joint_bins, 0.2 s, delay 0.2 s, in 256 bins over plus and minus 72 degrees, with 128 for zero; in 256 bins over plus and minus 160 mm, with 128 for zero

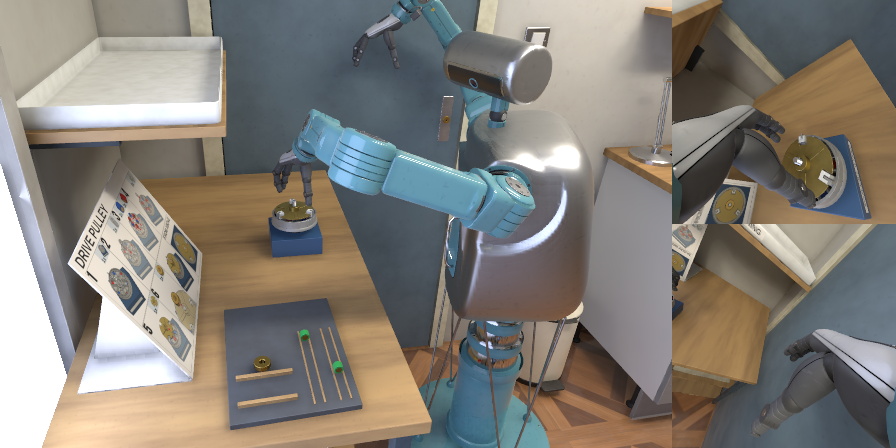R joints 157 68 -93 101 -80 103 -146, 418 -366 383, 0 0 -100, 100 0 0, 96, tips 15 -12 123, 21 106 124, 4 106 125. L joints 127 30 -109 104 85 -50 42, 545 52 147, 3 1 -100, -81 59 -2, 90, tips 15 8 124, 20 -101 125, 4 -92 126. Torso joints 244. Base. Camera 215 1153 694, 17 -86 -48, -98 -21 2

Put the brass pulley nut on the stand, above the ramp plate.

128 128 128 128 128 128 128 255 128 128 128 128 128 128 128 128 128 128 129 128 129 128 128 127 246 128 121 129 128 134 129 128 135 128 128 128 128 128
